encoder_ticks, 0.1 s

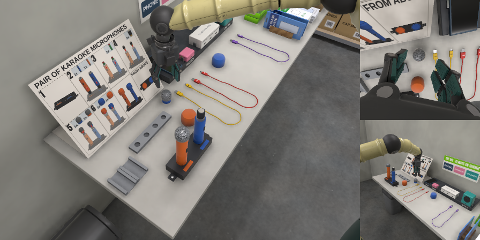R joints 110 7 54 66 124 70 57, 906 54 122, 0 1 -100, -19 -98 -1, 67. Torso joints 639. Base. Camera 287 469 815, 49 -38 -79, -61 -79 1
3301,2129,2660,2797,3458,2846,2699,67,639,0,0,2048

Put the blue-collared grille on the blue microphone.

3284,2127,2653,2798,3443,2827,2688,67,639,0,0,2048
